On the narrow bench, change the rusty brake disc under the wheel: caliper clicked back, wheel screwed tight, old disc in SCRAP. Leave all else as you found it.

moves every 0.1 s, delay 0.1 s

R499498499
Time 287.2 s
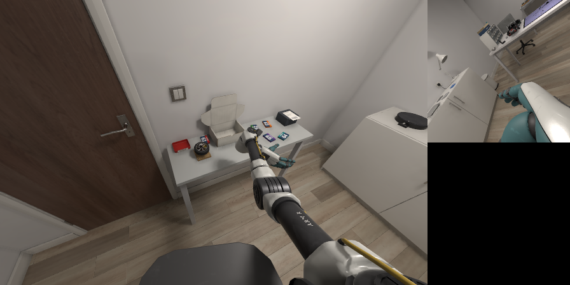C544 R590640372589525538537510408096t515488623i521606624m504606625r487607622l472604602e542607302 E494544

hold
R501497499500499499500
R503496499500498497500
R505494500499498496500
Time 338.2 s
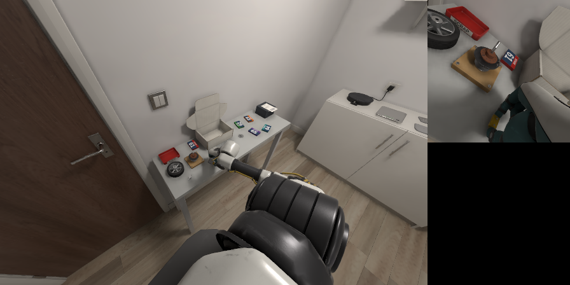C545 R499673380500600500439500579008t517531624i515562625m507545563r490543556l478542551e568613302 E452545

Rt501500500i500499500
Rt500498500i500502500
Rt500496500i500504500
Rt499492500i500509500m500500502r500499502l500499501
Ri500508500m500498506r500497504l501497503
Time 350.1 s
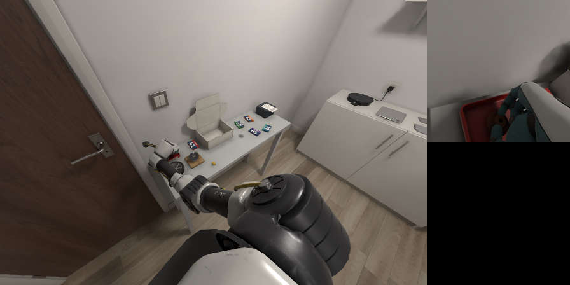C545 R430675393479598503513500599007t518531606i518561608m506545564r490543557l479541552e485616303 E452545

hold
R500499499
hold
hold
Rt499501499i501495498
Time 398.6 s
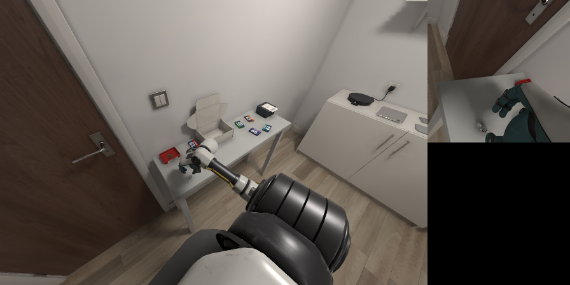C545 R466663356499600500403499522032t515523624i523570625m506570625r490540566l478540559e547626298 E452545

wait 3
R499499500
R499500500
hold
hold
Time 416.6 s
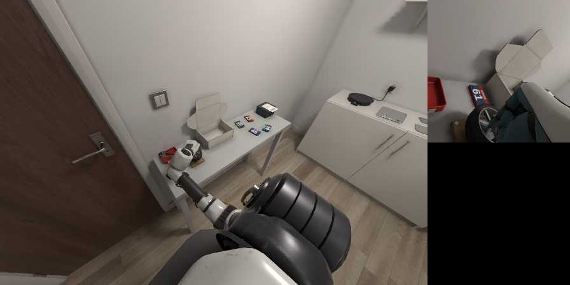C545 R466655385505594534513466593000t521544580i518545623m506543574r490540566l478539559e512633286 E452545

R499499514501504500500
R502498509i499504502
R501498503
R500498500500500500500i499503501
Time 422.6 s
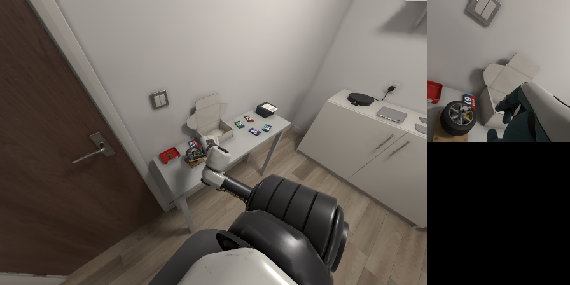C545 R487632368484591538482460590063t516507625i518591628m504579623r488566618l476550600e563624287 E452545

Rt499482498i503515496m500526502r499539504l496550505
Rt499493499m500512499r500518498l499525493
Rl500509496
hold
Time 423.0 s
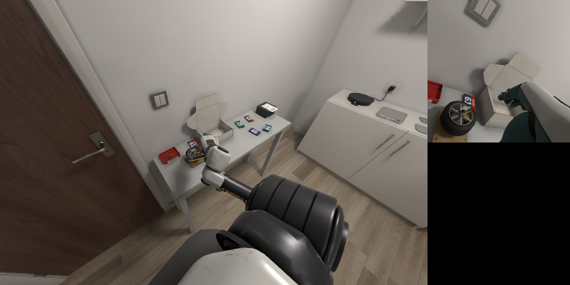C545 R487632368484591538482460590096t515488623i521602625m504606625r488606622l472603603e563624287 E452545

Rr500501500
Ri500503499
hold
hold
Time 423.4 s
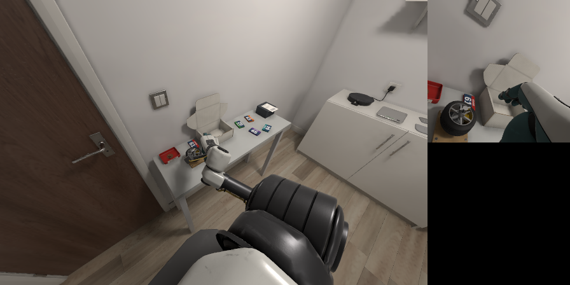C545 R487632368484591538482460590096t515488623i521604625m504606625r488607622l472603603e563624287 E452545

hold
hold
hold
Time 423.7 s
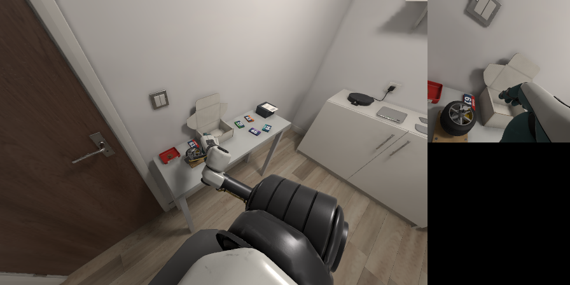C545 R487632368484591538482460590096t515488623i521605625m504606625r488607622l472603603e563624287 E452545

hold
hold
hold
hold
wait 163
done
